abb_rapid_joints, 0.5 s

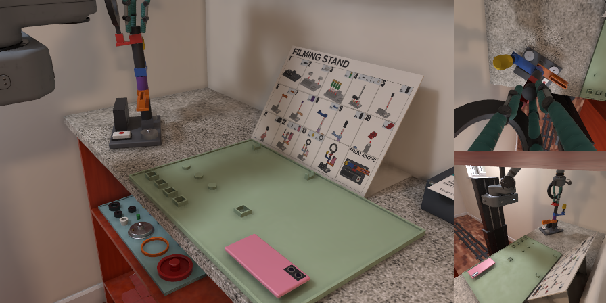R joints -6 -39 30 90 -8 65 154, 480 337 1206, -5 15 -99, 74 -66 -14, 31. Torso joints 980. Camera -2 -810 1386, 52 74 -43, 82 -57 -1
MoveAbsJ [-6.2,-38.6,30.5,90.4,-8.0,65.5,153.7], vmax, fine, tool0;
g_MoveTo 31.4;
Set_torso [979.8];

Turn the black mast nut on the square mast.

MoveAbsJ [-9.1,-34.4,38.9,74.9,-15.5,85.1,106.0], vmax, fine, tool0;
g_MoveTo 22.4;
